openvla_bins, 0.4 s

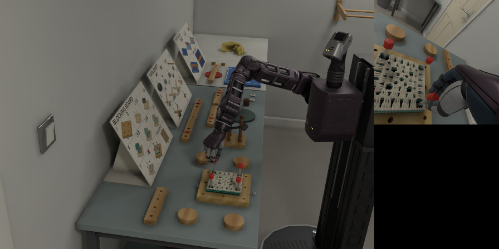R 106 135 1738, -3 90 44, -64 32 -69, 12, tips 13 25 105, 20 49 105, 5 50 105, -8 36 48, -18 35 44. Base. Camera 991, 3 -90 -44

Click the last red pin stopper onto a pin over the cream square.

127 132 130 128 128 128 0 128 128 128 128 128 128 128 128 128 128 128 128 128 128 128 128 128 128
